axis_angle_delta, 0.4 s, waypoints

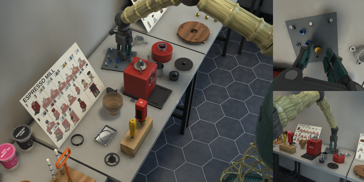R 878 -476 62, 1 -1 -100, -42 -91 1, 42. Base. Camera 485 972 1452, 14 -64 -75, -98 -21 0

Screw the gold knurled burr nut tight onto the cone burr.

position: 0.2 -0.1 -3.2; gripper: 3.2
